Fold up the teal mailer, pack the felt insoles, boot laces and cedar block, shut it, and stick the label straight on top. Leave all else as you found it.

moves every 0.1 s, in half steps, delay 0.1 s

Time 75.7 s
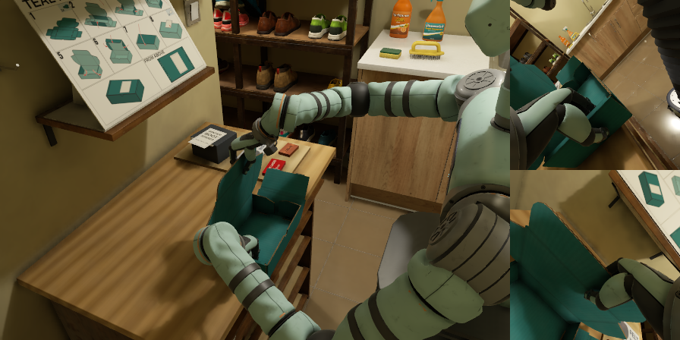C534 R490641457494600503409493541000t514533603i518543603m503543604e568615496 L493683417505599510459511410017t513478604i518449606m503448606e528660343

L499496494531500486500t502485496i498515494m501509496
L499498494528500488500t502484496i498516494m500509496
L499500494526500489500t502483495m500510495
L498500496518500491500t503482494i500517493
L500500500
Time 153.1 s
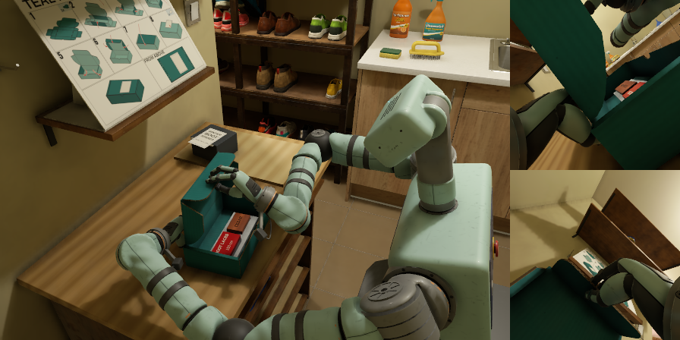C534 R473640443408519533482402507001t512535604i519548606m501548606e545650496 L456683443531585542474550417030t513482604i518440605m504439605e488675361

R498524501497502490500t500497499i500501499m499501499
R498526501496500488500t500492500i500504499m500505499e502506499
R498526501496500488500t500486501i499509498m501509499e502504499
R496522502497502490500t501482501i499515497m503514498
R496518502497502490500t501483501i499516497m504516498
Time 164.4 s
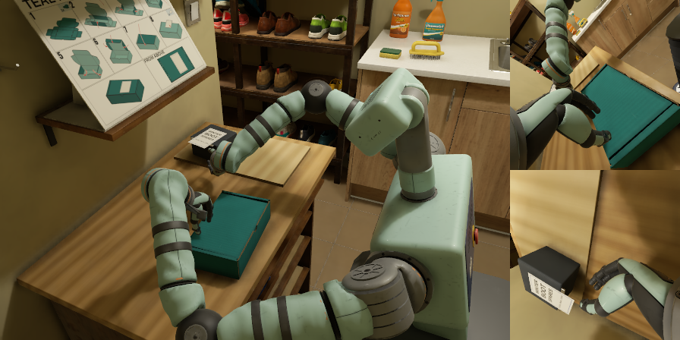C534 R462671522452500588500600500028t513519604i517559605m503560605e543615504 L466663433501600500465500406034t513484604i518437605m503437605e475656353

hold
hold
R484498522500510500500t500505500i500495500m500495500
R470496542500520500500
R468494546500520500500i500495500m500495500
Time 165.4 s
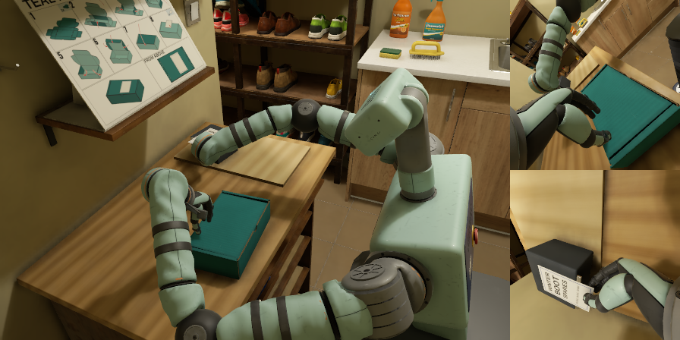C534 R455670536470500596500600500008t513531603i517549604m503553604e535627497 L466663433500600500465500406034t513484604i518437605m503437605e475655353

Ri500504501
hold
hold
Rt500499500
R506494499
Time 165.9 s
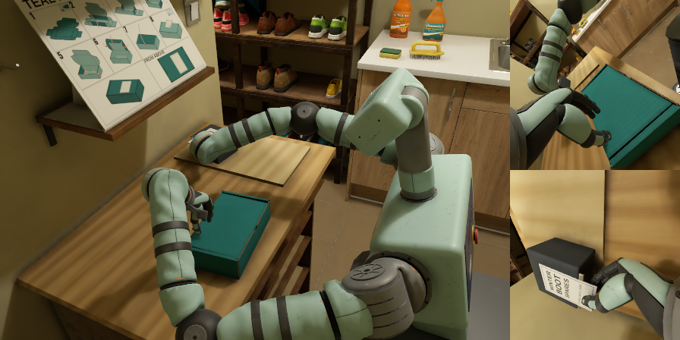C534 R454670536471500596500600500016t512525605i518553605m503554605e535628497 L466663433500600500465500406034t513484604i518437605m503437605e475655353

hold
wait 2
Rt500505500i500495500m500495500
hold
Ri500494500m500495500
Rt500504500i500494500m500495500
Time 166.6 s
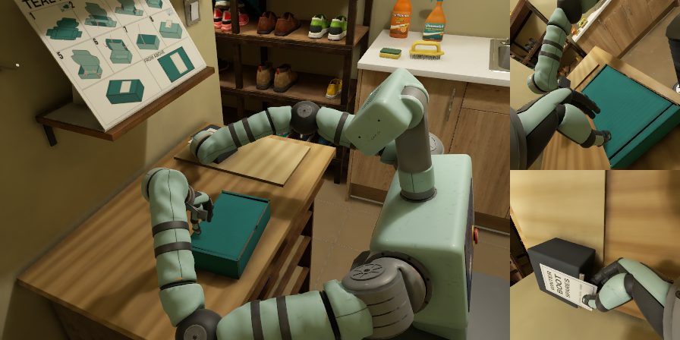C534 R454670536471500596500600500010t513528604i518550606m503550605e535627497 L466663433500600500465500406034t513484604i518437605m503437605e475655353

Rt500504500i500494500m500495500
Rt500504500i500494500m500495500
Rt500504500m500495500
Rt500505500
Rt500504498i500496498m500499499
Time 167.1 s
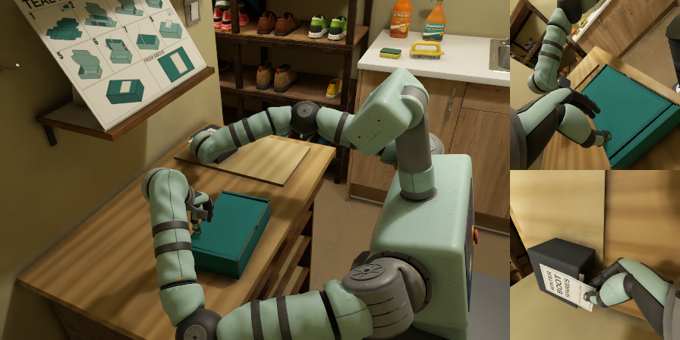C534 R455670536471500596500600500000t513532605i518544606m503544606e535627497 L466663433500600500465500406034t513484604i518437605m503437605e475655353

Rt501508497i500494498
Rt501510495i499493497m500498498
Ri499495498
R506490499t501511496i499493497m500496498
R506478499m501496499
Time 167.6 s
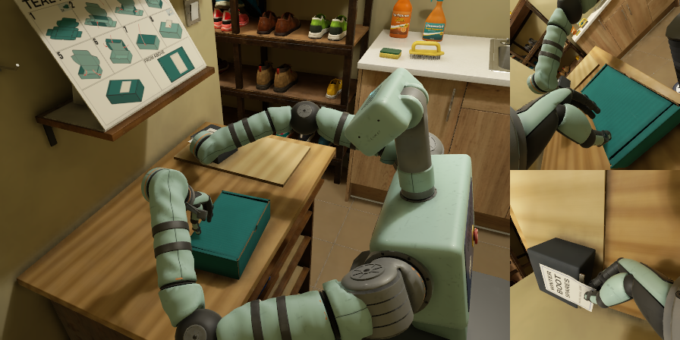C534 R454670537471500596500600500000t513533604i518542605m503543605e535627497 L466663433501600500465500406034t513484604i518437605m503437605e475655353

R507468501t501510497
R507464501
R507460496500498500500
R512458492498494501500
R524464472497480499500e527452526
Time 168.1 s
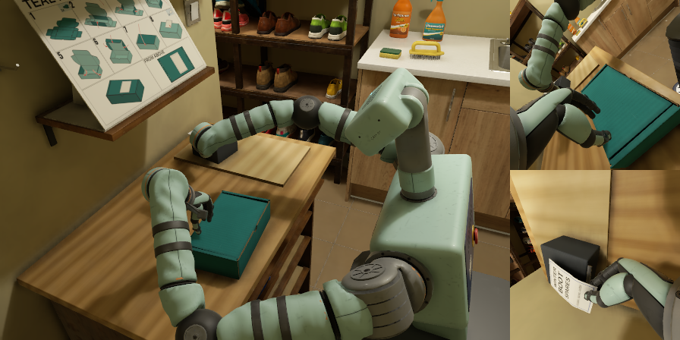C534 R455662537470500595500600500000t513534604i518542605m504543606e537623498 L466663433500600500465500406034t513484604i518437605m503437605e475655353

R541480440495462498500
R556492417492446497500
R564498402492436497500
R566500396490432498500
R564500397489430497500
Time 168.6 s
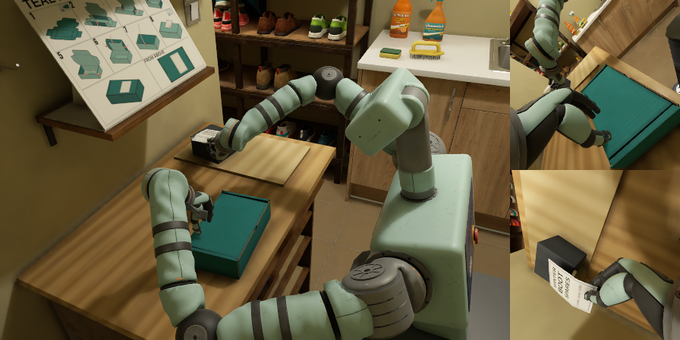C534 R465658518435505576502600496000t513534604i518542605m504543606e553607512 L466663433501600500465500406034t513484604i518437605m503437605e476655353

R561500396491430496500
R559500397491432496500e553502538
R559500397491430496500e547504530
R559500395490430498500e542510528
R557500396490430498500e534510523
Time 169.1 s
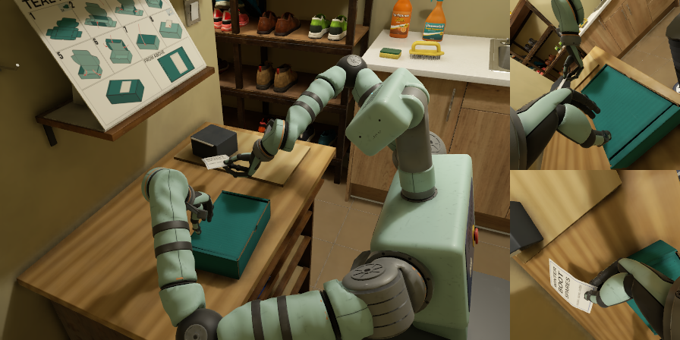C534 R480659488403512521510599491000t513534604i518542605m504543606e570606523 L466663433501600500465500406034t513484604i518437605m503437605e475656353

R555502397491428496500
R554502396491428496500
R554500396490428498500
R543500417490444498500
R520498460496474500500
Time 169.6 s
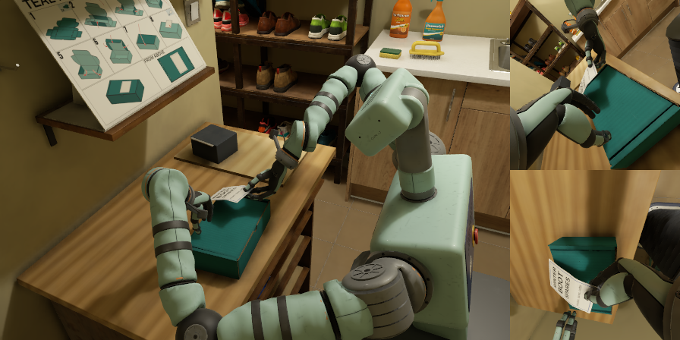C534 R495660457411513456518598493000t513534604i518542605m504543606e576607527 L466663433500600500465500406034t513484604i518437605m503437605e475656353

Rt502510497i499494498m500496498
hold
hold
hold
hold
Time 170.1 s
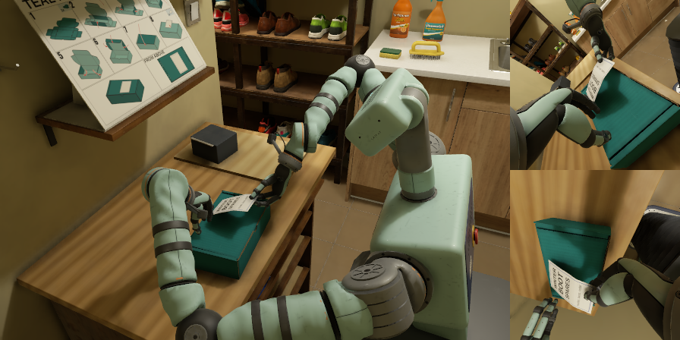C534 R497660452417512446519598493000t513534605i518542605m504543605e575607527 L466663433500600500465500406034t513484604i518437605m503437605e475656353

R501500497
hold
R501498497500498500500
hold
hold
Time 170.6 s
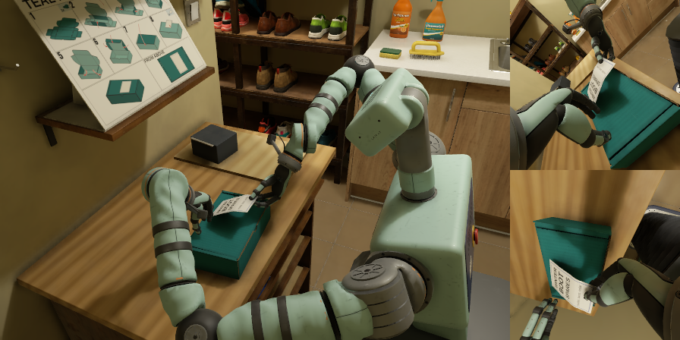C534 R497660452417512445519598493000t513534605i518542605m504543605e575608527 L466663433500600500465500406034t513484604i518437605m503437605e475656353

R496510502493500481500 L509500527
R488522506488498463500 L517502554
R485526506485496458500 L520504564
R488524504483496459500 L519506562
R492520502482498457500e467558506 L519508553501500502500e502502530
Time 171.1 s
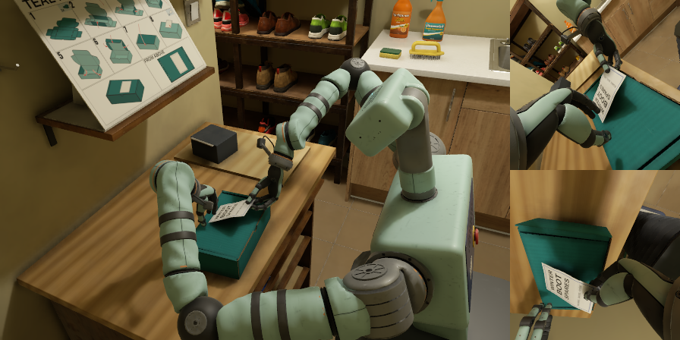C534 R494665453422525443540591486000t513534605i518542605m504543605e571610526 L469664442501600499465500406034t513484604i518437605m503437605e475656361

R496518500486500460500e466562504 L518514544e508516541
R499510498492500475500 L513522534
L510528524
L508526512
L504520503
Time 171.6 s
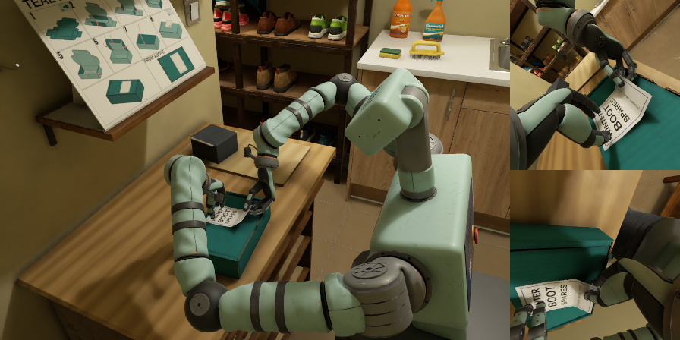C534 R493670453432539438563574477000t513534605i518542605m504543605e565621527 L473670454500600500465500406034t513484604i518437605m503437605e477659370

L502514499
L502508499
R500498500
Lm500500501
Lt500500501
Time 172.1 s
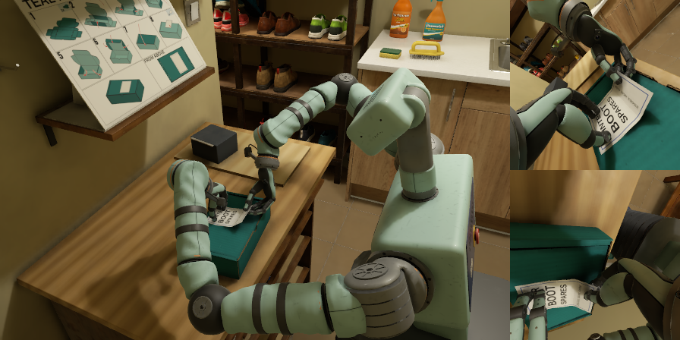C534 R493670453431539438563575477000t513534605i518542605m504543605e565621527 L473672455500600500465500406034t512484604i518438605m503438605e477661371

L501508497m500499501
hold
hold
R500496500
Lt501501500
R498496501
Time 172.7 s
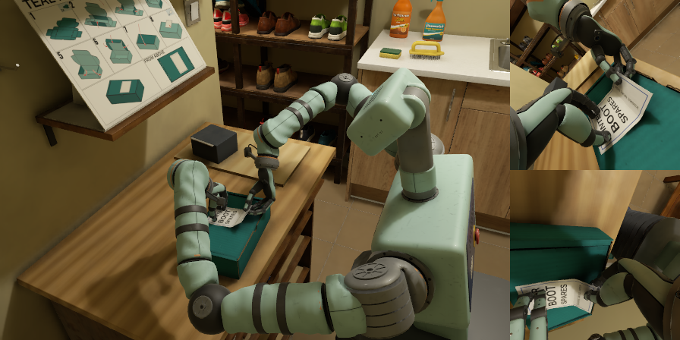C534 R493670453431539438563574477000t513534605i518542605m504543605e565621527 L473672454500600500465500406033t512484605i518437605m503438605e477661371

hold
hold
hold
Rt501506498i500497499m500498499
Rt500501500i500501500m500499500
Rt500499500m500501500
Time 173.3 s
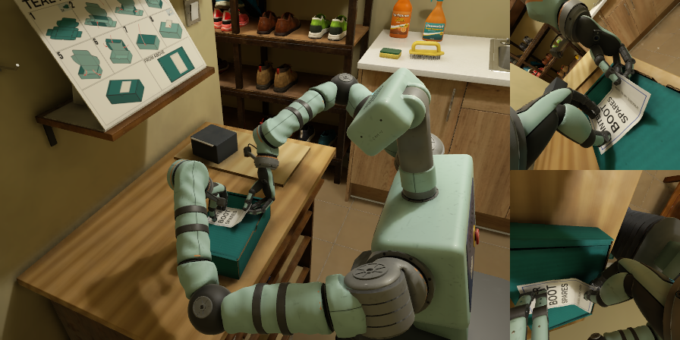C534 R493669453431539438563574477000t513533605i518542605m504542605e565621527 L473672455500600500465500406034t512484604i518437605m503438605e477661371

Rt500498500i500502501m500502500 Lm500498501
R502498499t500498500i500503501m500503500
Rt500498500i500505501m500503500
Rt500492500i500512500m500509500 Lm501498502
Ri500517499m500509500 Lt502501501
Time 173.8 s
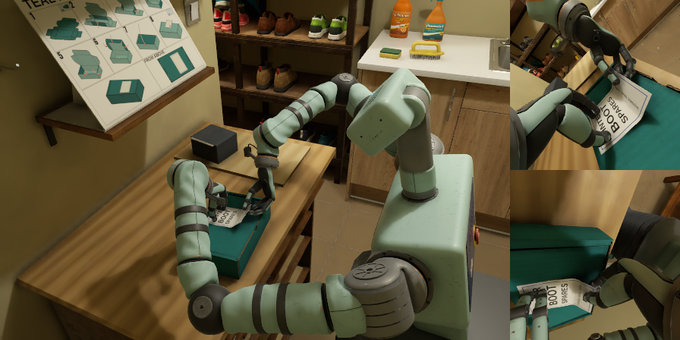C534 R493669453431539438563575477001t513530605i518544606m504545606e565621527 L473672455500600500465500406034t512484604i518437605m503438605e477661371

Rt500495500i500519498
Ri500514496m500504499
Ri500503499 Lt500502500
Ri500500501 Lm500497501
R508500498i501499502m499501500
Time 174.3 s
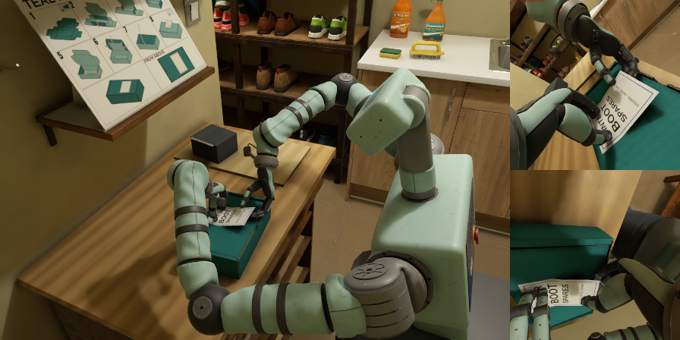C534 R492669453431539439563575477020t513524605i517559603m504555605e565621527 L473672455500600500465500406033t514483605i518437605m504438605e477661371

R513498495i501498501 Lt499502500
R523496493i501498501e510514511 Lm499497501
R531494491i500498500m500499500
R538494487i500498500 Lt499502500
R542494485
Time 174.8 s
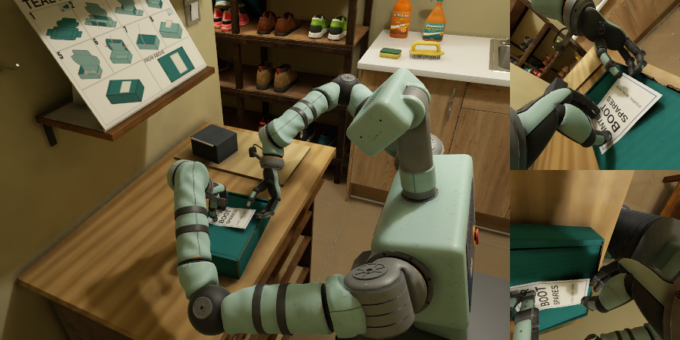C534 R497669452431539439563575477019t513524605i518556605m503555605e568622529 L473672455500600500465500406033t513484604i518437605m503438605e477661371

R547484507504500498500 L501502497500498500500m500496502
R551468541511500494500 L503494496500492500500
R554456565524500490500 L520486492500470500500
R554454574537498488500e556446500 L547480482500440500500t499500500
R554454574542498485500 L560486476501424502500t500499500m500502499e494486458
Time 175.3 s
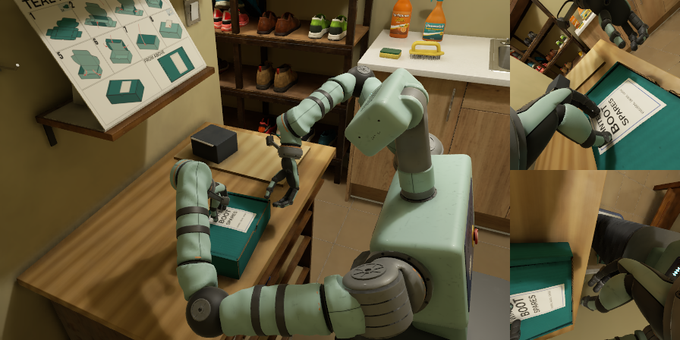C534 R512662461433550445566574486018t513524605i518555605m503554605e583613532 L476671454499600500482500402037t513485604i518437605m503435607e476660365

R553454572545500483500 L558502477502424504500e496486471
R538466557536500486500 L542514485504442503500
R516484528517500494500 L519516493m500501499
R502496508 L504514498499494498500
L500508500
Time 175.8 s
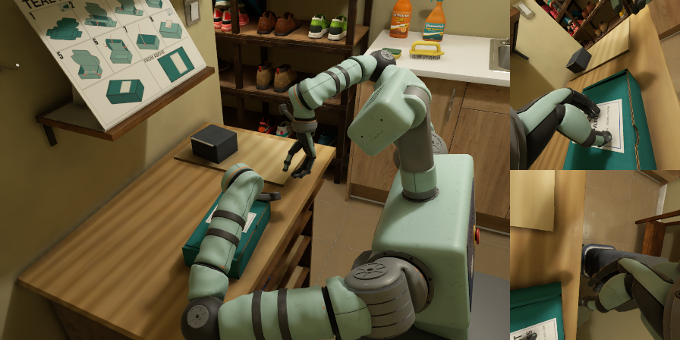C534 R522655475439569461573568506018t513524605i518555605m503554605e590606530 L486673449496600501529502404035t513484604i518437605m503437606e476658361

L499508498t500499500
hold
L499494498
L498470496t500499500
L496452479502504499500
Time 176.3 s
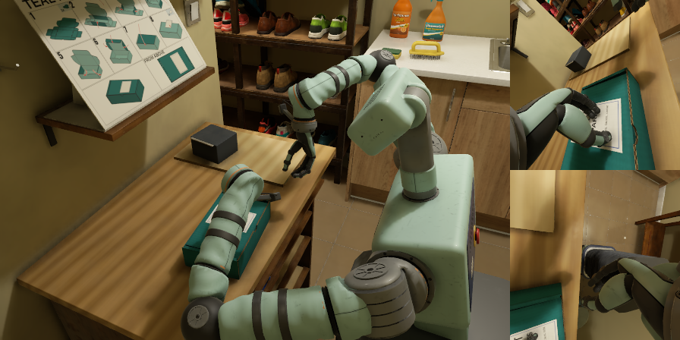C534 R522655475440569461574567506018t513524605i518555605m503554605e590606530 L486672449497600501530501405034t513484604i518437605m503437605e475655361

L492452454504506500500
L487460435504508500500
L482466422504512500500e509500426
L477468415504512498500e515504420
L477468415504512498500e520500420
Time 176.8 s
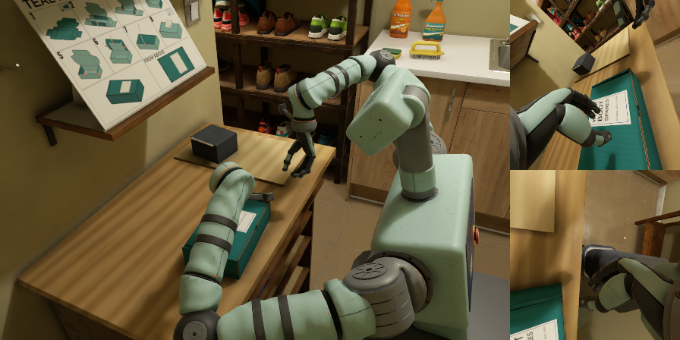C534 R522655475439569461573568506018t513524605i518555605m503554605e590606530 L483662437497600505524505403034t513484604i518437605m503437605e476652347

L479466416504512500500e525498422
L478466414504512500500e529498424
L484474434502510499500
L493488470
L499496494
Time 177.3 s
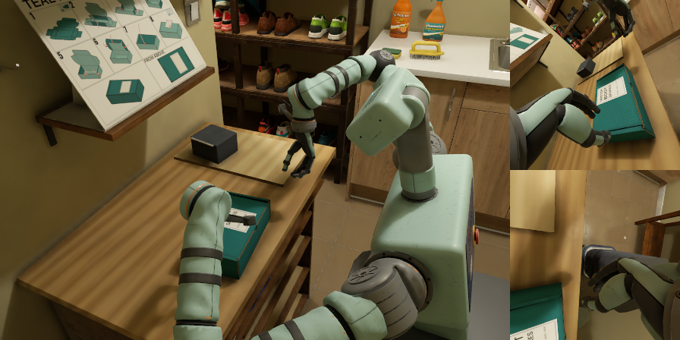C534 R522655475439569461573568506018t513524605i518555605m503554605e590606530 L476654415498600509513509401034t513484604i518437605m503437605e482651327

hold
hold
hold
hold
R504498498
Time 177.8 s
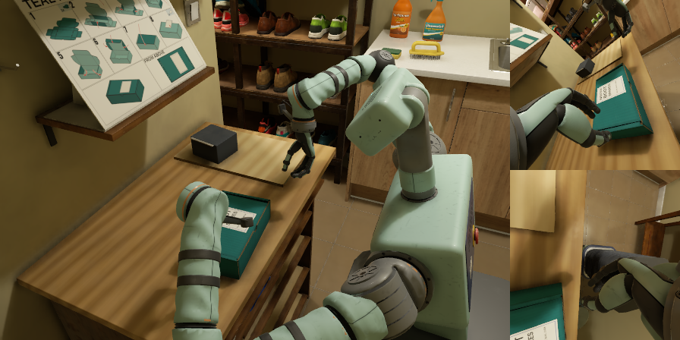C534 R522655475440569461574568506018t513524605i518555605m503554605e590606530 L476654414499600508513509401034t513484604i518437605m503437605e482651326

R504498498
hold
hold
hold
hold
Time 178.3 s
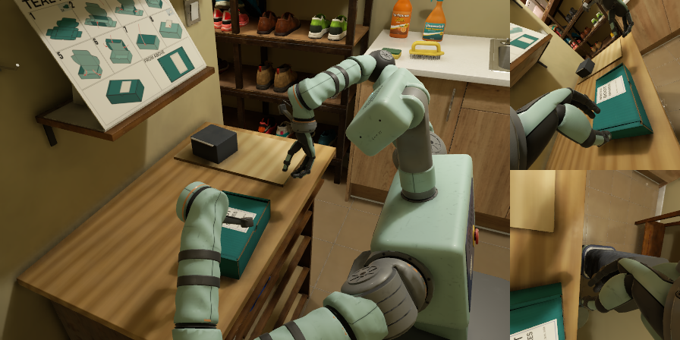C534 R522655475439569461573568506018t513524605i518555605m503554605e590606530 L476654414499600508513508401034t513484604i518437605m503437605e482651326

hold
hold
hold
hold
hold
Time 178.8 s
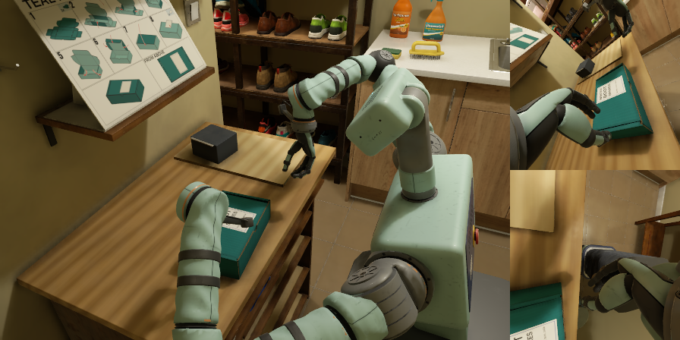C534 R522655475440569461573568506018t513524605i518555605m503554605e590606530 L476654414499600508513508401034t513484604i518437605m503437605e482651326

done
